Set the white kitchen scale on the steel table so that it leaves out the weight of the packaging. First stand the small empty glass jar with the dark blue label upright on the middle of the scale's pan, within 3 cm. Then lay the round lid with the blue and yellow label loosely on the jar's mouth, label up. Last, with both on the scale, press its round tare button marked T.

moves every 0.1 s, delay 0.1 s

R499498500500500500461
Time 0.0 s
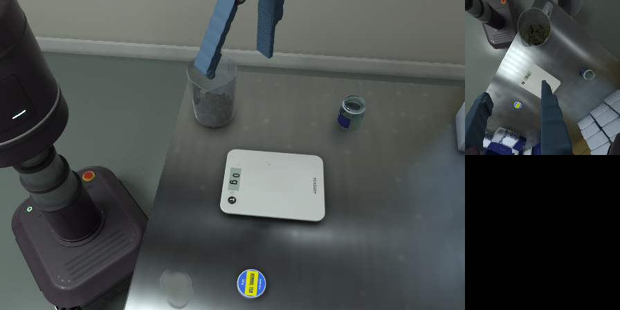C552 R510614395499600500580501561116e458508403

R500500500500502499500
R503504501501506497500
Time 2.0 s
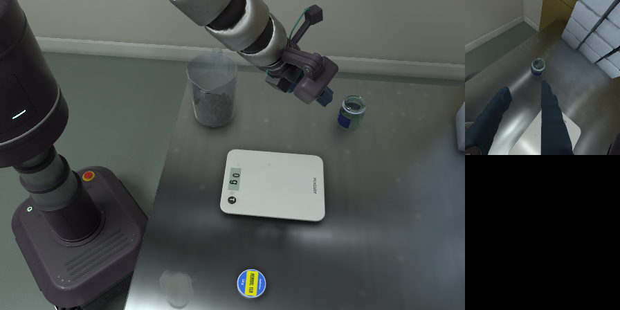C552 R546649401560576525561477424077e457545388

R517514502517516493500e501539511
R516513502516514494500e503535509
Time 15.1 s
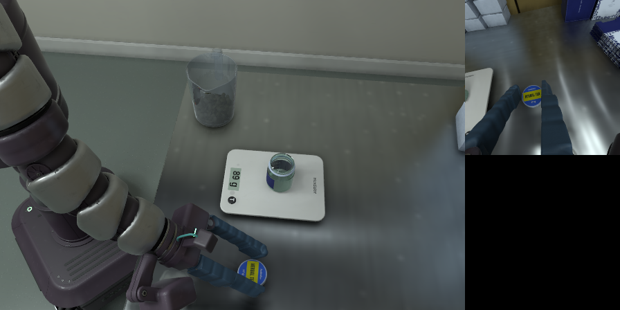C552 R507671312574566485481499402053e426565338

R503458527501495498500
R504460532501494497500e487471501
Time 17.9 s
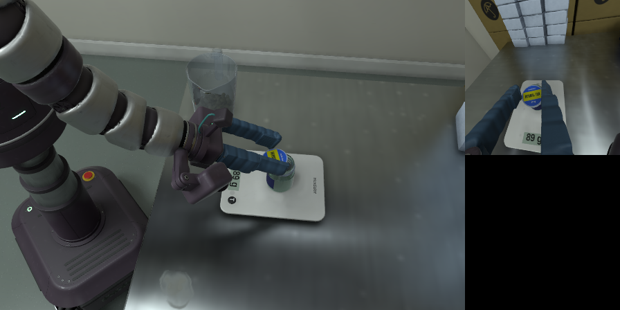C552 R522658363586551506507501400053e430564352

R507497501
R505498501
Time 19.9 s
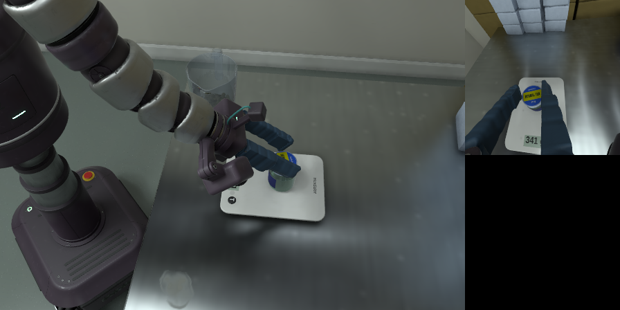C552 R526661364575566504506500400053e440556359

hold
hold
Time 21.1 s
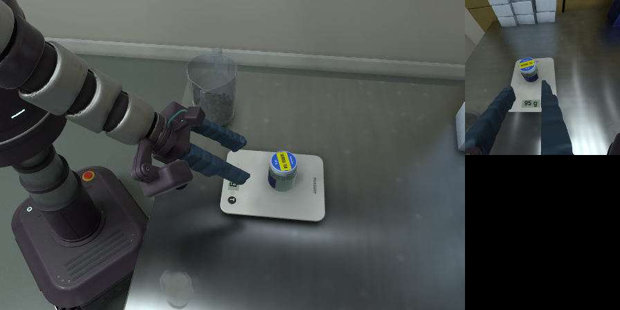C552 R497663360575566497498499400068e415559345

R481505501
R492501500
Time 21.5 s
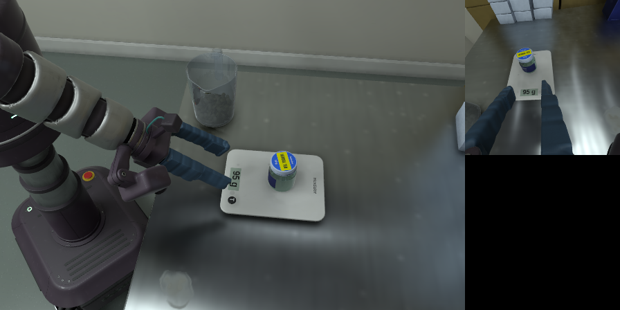C552 R492665360575566498497500400068e411561343

hold
hold
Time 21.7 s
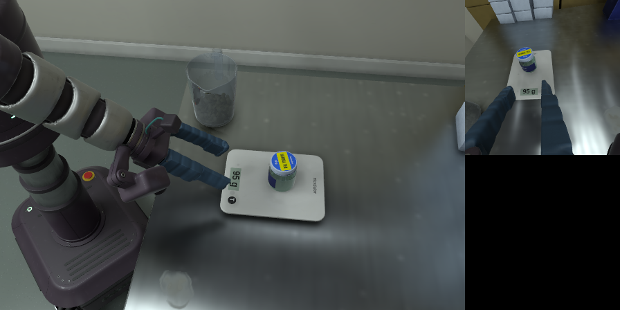C552 R492665360575566498497500400068e411561343

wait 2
R500498501
hold
R500498501
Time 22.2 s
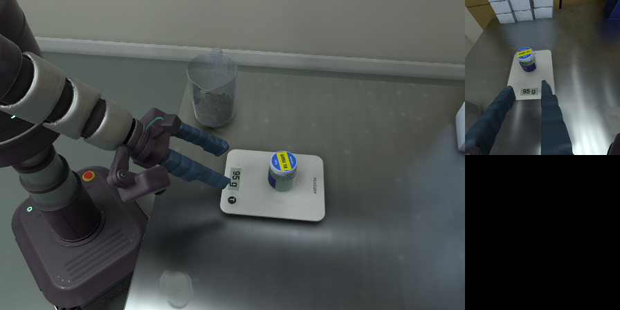C552 R492665360575566498498500400068e411561343

hold
hold
R502502500500500500460
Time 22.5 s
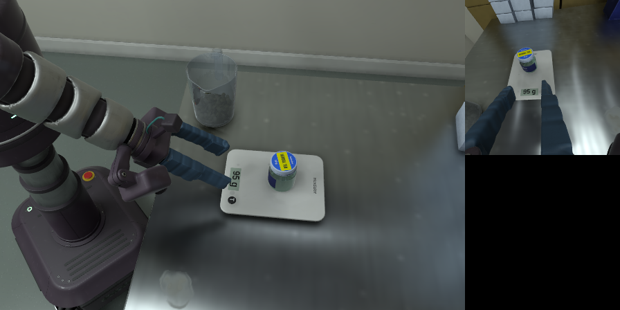C552 R492665360575566498498500400068e411561343

R506508500500500500460
R510515500500500500460
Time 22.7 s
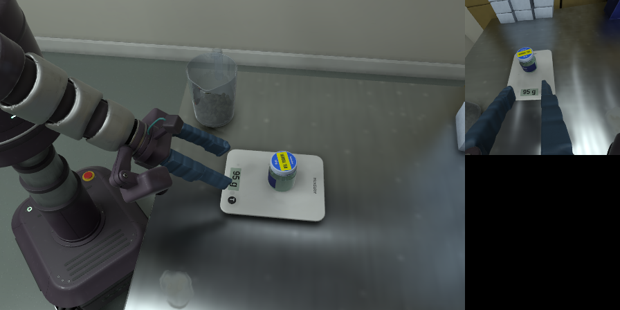C552 R494666360575566499498500400058e412562343

R511520500500501500460
R508519502500501500461e514516508
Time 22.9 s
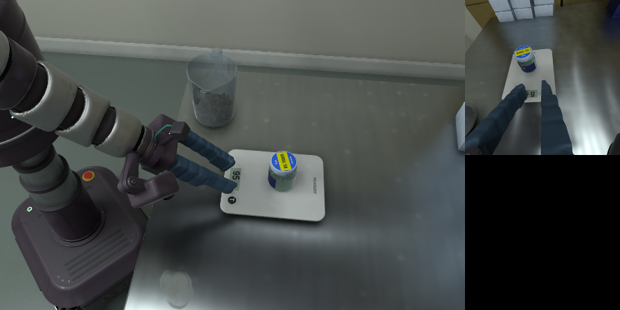C552 R496671360575566499498501400019e416566345

R505515501e509514507
R502510499
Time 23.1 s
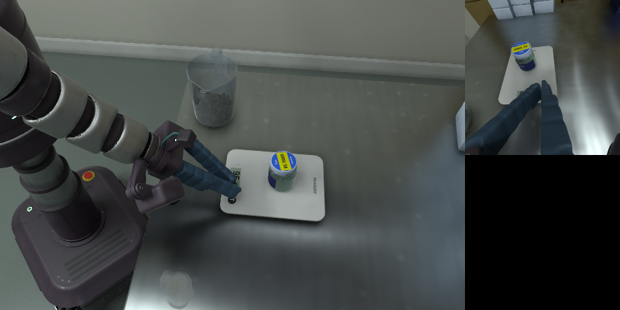C552 R498674361575566499498501400000e417568345

R500507500
hold
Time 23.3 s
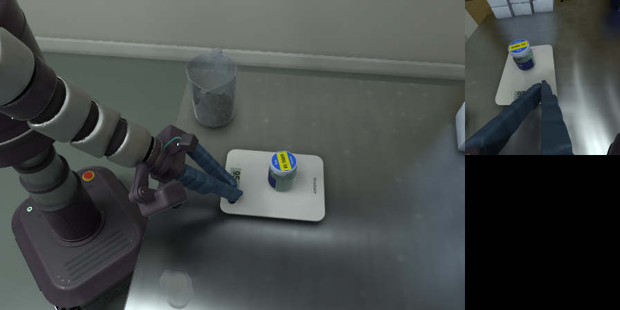C552 R498677360575566499498500400000e419571347

hold
hold
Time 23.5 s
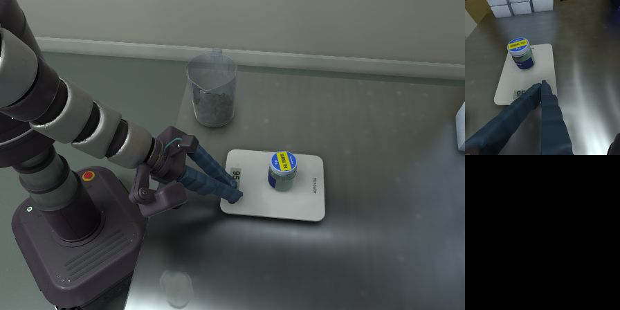C552 R498677360575566498497500400000e419571347

hold
R496493501500500500540
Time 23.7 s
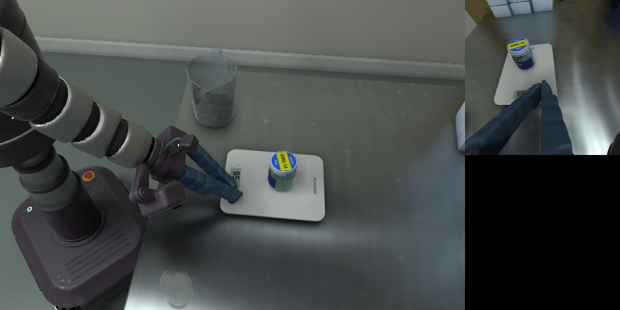C552 R498677360575566498497500400000e419571347

R493485501500500500540
R487475501500500500540
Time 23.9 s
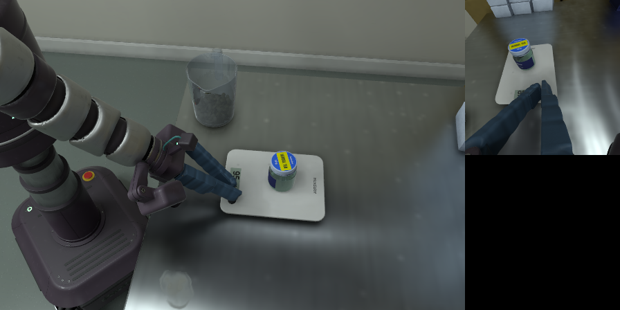C552 R497675360575566498497500400009e418571346

R482468500500499500540
R478465500500499499538
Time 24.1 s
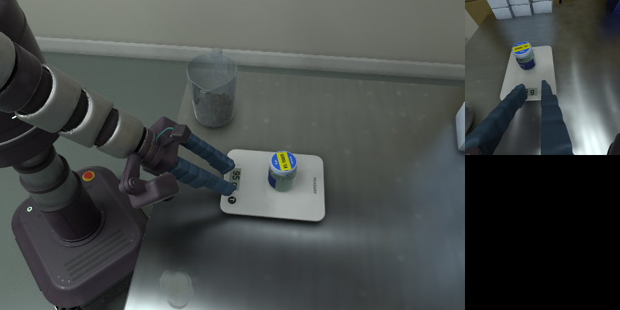C552 R494670361574567497497500400049e414567345

R476469499
R481476501
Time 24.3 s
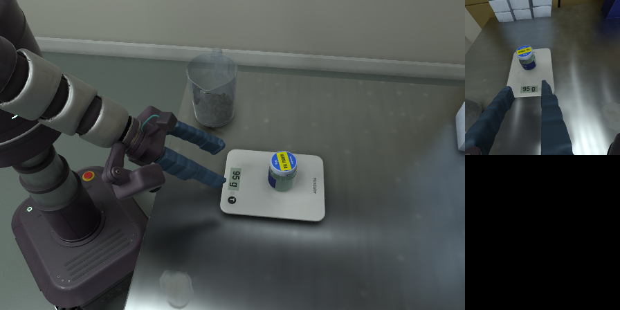C552 R487661361574567497496499400077e406558342

R488484500
R494492501501499500500
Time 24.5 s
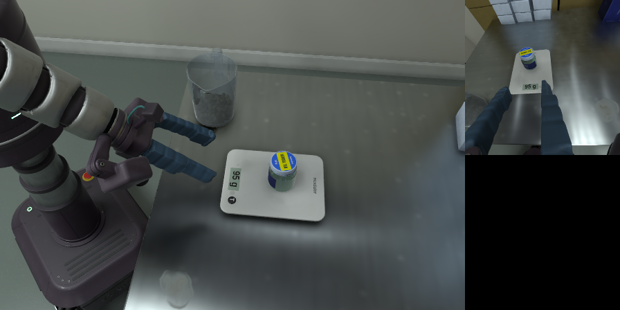C552 R485658361575566497497499400077e404557341

hold
hold
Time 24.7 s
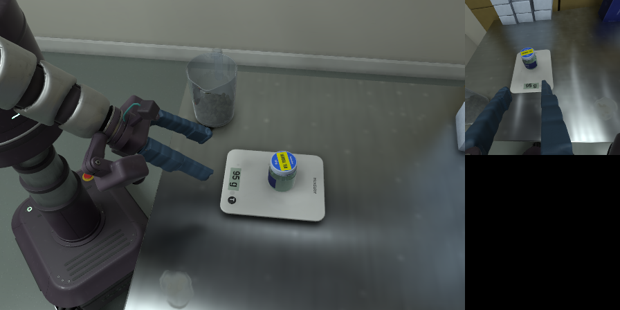C552 R484657361575567498497500400077e403555341

hold
hold
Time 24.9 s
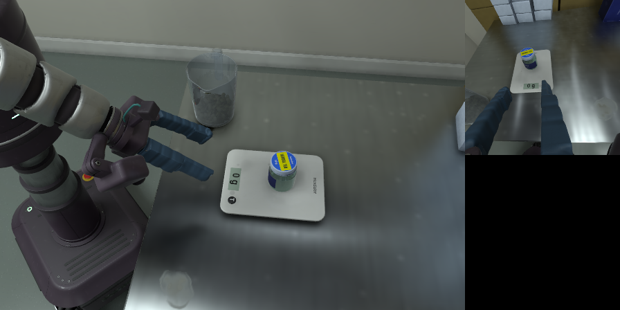C552 R484657361575567498497500400077e402555340

hold
hold
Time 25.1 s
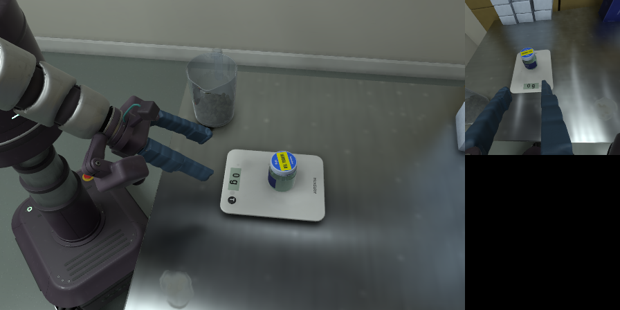C552 R484657361575566498497500400077e402555340

hold
hold
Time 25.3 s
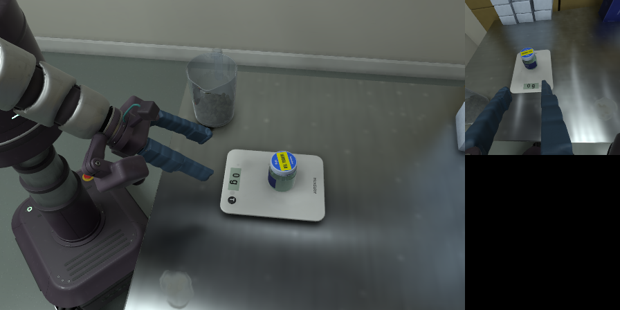C552 R484657361575566498497500400077e402555340

hold
hold
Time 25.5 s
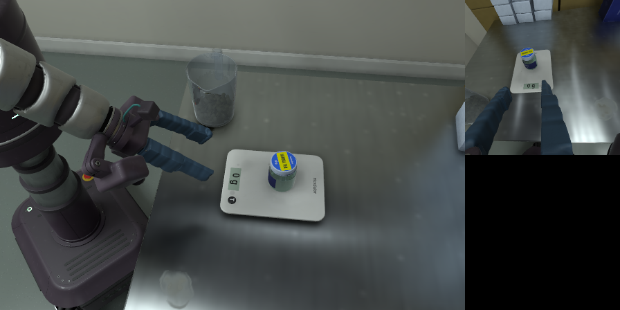C552 R484657361575566498497500400077e402555340

done
